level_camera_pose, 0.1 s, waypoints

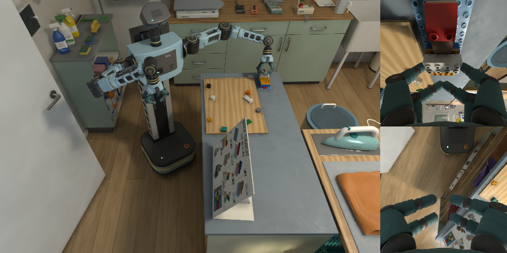R -201 891 973, 0 100 0, 86 0 50, 19, tips 19 -18 109, 19 17 109, -19 17 109, -19 -17 109. L 498 1090 1450, -1 86 -50, 100 0 -2, 57, tips 19 35 130, 19 -38 131, -19 -6 124, -19 5 124. Base. Camera 2037, -2 75 67, 100 3 0
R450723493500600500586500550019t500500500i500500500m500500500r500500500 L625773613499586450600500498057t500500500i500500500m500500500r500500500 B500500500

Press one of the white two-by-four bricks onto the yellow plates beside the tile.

R450723493500600500586500550018i500500499r500501500 L625774613499586450600500498042t500471491i502546483m500511494r500489494
